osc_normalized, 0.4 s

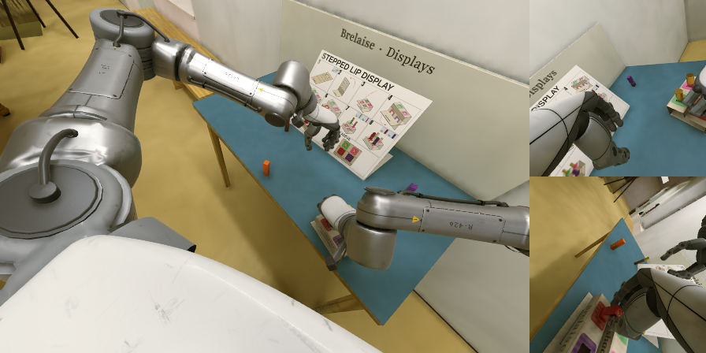R 440 -24 77, 35 -20 -92, 57 82 4, 15, tips 16 35 134, 25 66 135, 7 66 135, -11 60 131. L 591 100 192, 0 0 -100, -58 81 0, 38, tips 14 -24 134, 25 -78 135, 6 -77 135, -12 -78 132. Base. Camera 120 36 647, 51 28 -81, 48 -88 0

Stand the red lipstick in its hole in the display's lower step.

[0.001, 0.001, -0.025, 0.000, 0.000, 0.000, 1.00, 0.000, 0.000, 0.006, 0.000, 0.000, 0.000, 0.000, 0.000, 0.000, 0.000, 0.000, 0.000, 0.000, 0.000, 0.000, 0.000, 0.000, 0.000, 0.27, 0.000, 0.000, 0.000, 0.000, 0.000, 0.000, 0.000, 0.000, 0.000, 0.000, 0.000, 0.000, 0.000, 0.000, 0.000]
